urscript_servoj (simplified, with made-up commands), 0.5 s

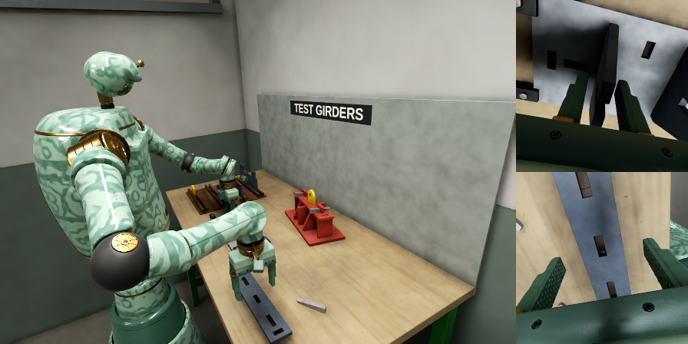R joints 25 68 -40 111 -145 99 85, 364 -385 916, 0 1 -100, -99 -15 0, 90. L joints 48 22 -66 102 94 -125 119, 396 78 910, -1 0 -100, 15 -99 0, 32. Torso joints 410. Base. Camera 238 -953 1440, 26 91 -32, 95 -30 -8
right: servoj([0.4446, 1.1920, -0.6999, 1.9432, -2.5339, 1.7211, 1.4890])
right: rq_move(46)
left: servoj([0.8438, 0.3802, -1.1449, 1.7751, 1.6334, -2.1838, 2.0837])
left: rq_move(181)
set_torso([0.410])
set_base([0.000, 0.000, 0.0000])

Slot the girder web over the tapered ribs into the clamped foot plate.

right: servoj([0.4460, 1.1923, -0.7002, 1.9452, -2.5347, 1.7235, 1.4898])
left: servoj([0.9869, 0.4638, -1.1195, 1.8784, 1.8953, -2.3171, 2.1147])
left: rq_move(172)
set_base([0.000, 0.000, 0.0002])
